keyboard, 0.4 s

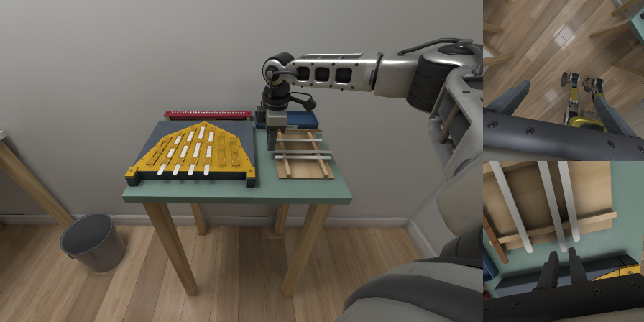R 85 367 497, 0 100 0, 0 0 -100, 18. L -382 94 25, 0 100 0, 85 0 52, 110. Base. Head -31 41. Camera 415, 0 66 75, 100 0 0

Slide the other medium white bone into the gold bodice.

R> f12 s2
